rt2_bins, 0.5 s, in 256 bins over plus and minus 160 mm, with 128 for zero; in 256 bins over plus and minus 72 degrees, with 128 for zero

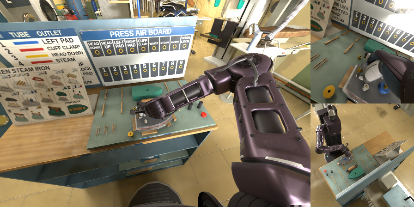R 450 40 90, -3 37 -93, 100 8 0, 3, tips 13 28 104, 13 50 105, 6 38 52, -9 36 47, -18 35 43. Base. Head -6 47. Camera 131 -10 519, 68 -7 -73, -10 -99 0

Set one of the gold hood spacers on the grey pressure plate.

0 128 128 123 128 128 128 255 127 125 130 127 131 130 128 128 128 128 128 128 128 128 128 128 128 128 128 128
